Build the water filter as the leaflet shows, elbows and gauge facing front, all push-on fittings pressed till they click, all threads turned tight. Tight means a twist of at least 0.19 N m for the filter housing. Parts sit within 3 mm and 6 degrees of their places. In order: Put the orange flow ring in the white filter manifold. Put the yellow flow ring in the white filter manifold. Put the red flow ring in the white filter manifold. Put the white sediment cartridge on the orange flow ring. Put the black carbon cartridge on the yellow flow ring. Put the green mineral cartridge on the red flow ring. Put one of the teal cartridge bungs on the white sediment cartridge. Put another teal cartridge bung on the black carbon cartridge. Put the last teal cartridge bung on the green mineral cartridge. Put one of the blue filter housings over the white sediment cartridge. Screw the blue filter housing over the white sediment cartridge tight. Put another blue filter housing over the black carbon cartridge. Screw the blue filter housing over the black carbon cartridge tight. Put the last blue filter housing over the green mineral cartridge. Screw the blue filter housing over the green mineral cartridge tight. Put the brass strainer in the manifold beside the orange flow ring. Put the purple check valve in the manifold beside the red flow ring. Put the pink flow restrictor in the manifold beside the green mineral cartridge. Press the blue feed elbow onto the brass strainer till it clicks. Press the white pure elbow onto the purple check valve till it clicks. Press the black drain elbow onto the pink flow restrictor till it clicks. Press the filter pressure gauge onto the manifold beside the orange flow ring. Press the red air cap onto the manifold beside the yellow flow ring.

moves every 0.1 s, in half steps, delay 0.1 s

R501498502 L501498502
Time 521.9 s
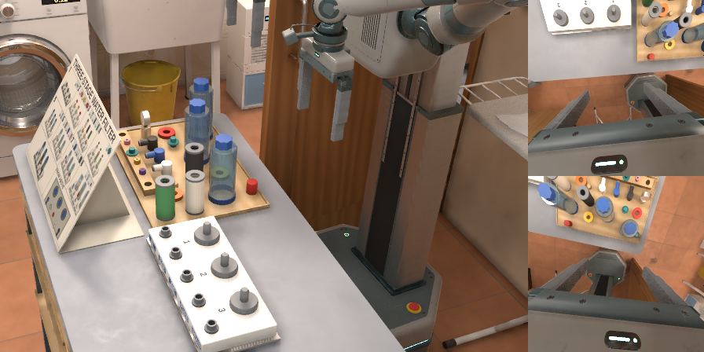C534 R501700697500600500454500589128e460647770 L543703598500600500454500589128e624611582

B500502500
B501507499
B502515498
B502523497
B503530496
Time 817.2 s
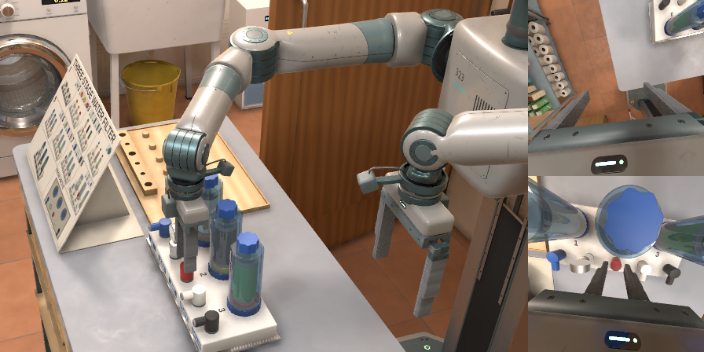C534 R478750542500600500538500408038e508671623 L568703475500600500466500594128e646610449

R527348514
R549356520
R564368524500500500540e505418528
R572398530500500500540
R571432530500500500540
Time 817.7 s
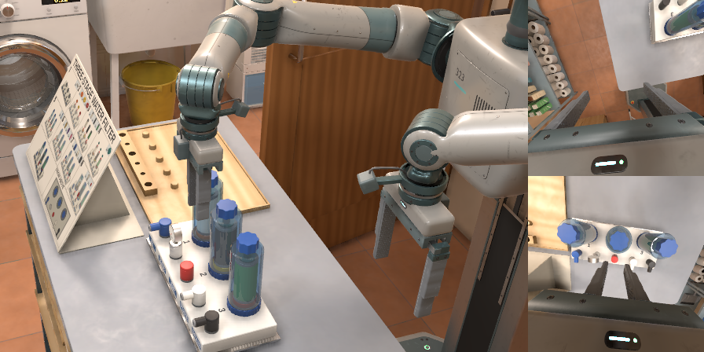C534 R485721545500600499538500408040e508656628 L568703475500600500466500594128e646610449

R550466522
R526486511
hold
R503500503
hold
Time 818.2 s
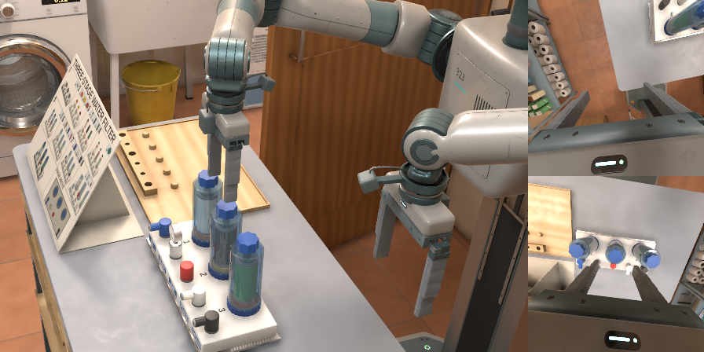C534 R495712548500600499538500408080e508650633 L568703475500600500466500594128e646610449

hold
hold
hold
hold
hold
hold
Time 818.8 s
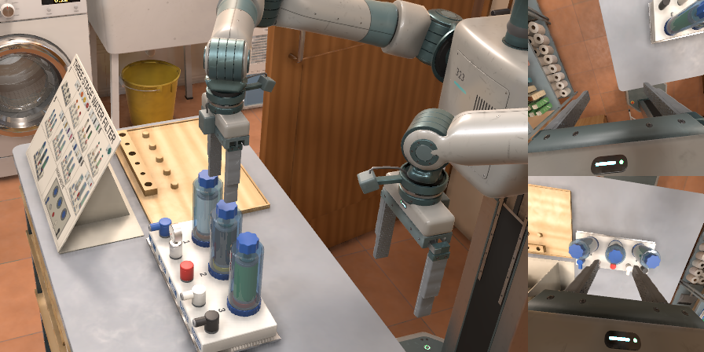C534 R495713549500600500538500408080e508650633 L568703475500600500466500594128e646610449

hold
R502498501
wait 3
R520484518500500500540
R542466536500500500540
R571454559500500500540
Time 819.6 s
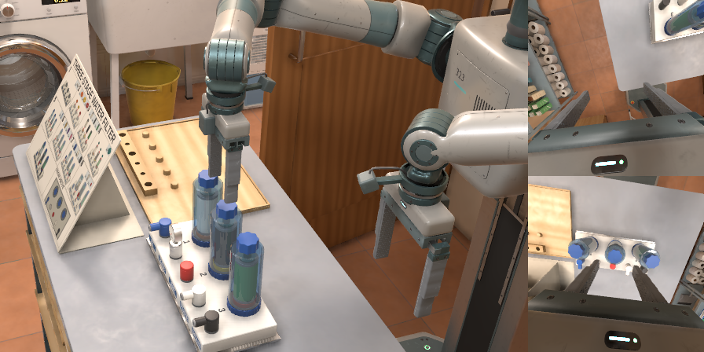C534 R496711549500600500538500408094e508648635 L568703475500600500466500594128e646610449

R593452578500500500519
R606454590
R610456591
R596464581
R578470563
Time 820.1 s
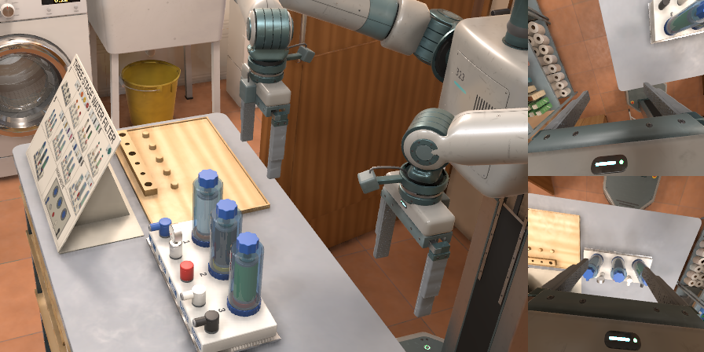C534 R517702566499600499538500408128e510641652 L569703476500600500466500594128e646610449

R547482540
hold
hold
R503498503
hold
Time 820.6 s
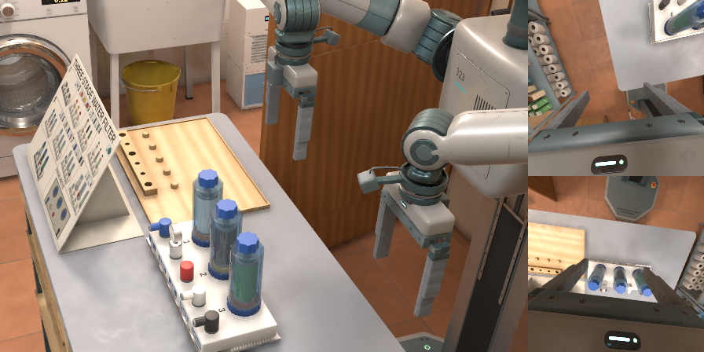C534 R524699572500600500538500408128e510639656 L568703475500600500466500594128e645610449

hold
hold
hold
hold
hold
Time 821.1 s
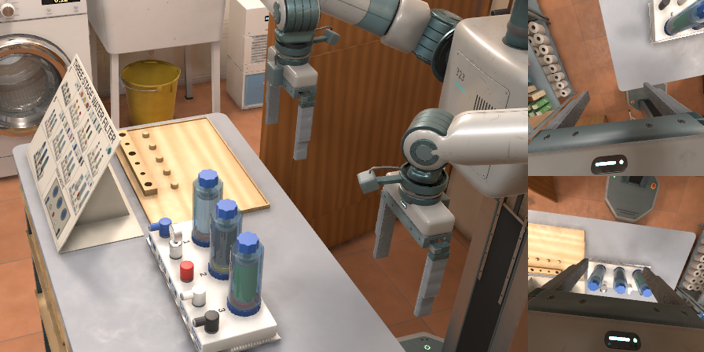C534 R525699572500600500538500408128e510639656 L568703475500600500466500594128e646610449

hold
hold
hold
hold
hold
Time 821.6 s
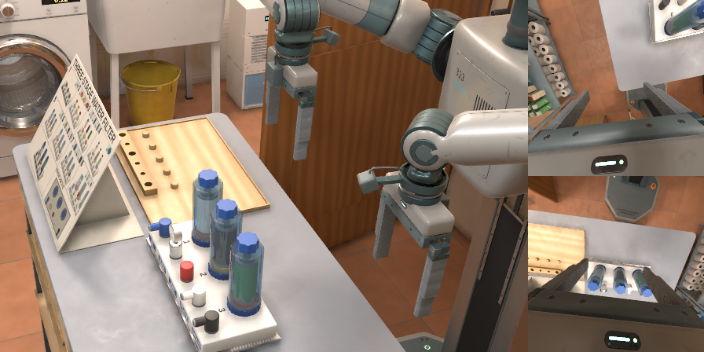C534 R524699572500600500538500408128e510639656 L568703475500600500466500594128e646610449

done
